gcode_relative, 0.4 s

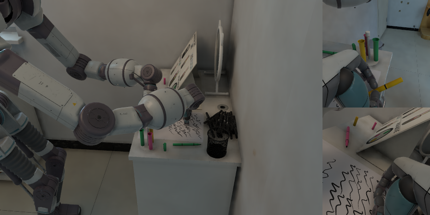R 770 50 -1, -1 1 -100, 15 99 1, 0, tips 23 50 132, 29 63 134, 9 56 79. L 540 13 18, -47 -17 -87, -41 91 4, 0, tips 25 -44 133, 28 -69 135, 9 -55 79. Base. Camera 612 -1067 864, 3 82 -57, 100 -5 -2

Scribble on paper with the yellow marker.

T2 G91 G1 X-9.1 Y15.6 Z-0.1 A0.0 B0.0 C0.0 S0.2
